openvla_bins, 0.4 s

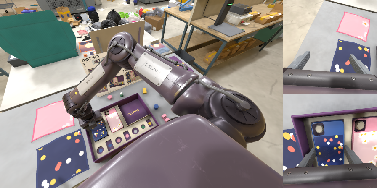R -272 196 656, 0 60 80, 87 -39 30, 77. L -538 332 326, -43 7 90, 75 -53 40, 110. Base. Head -41 53. Camera 698, 0 -60 -80

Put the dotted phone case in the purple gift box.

128 130 131 128 128 128 171 128 128 128 128 128 128 255 128 128 128 128 128
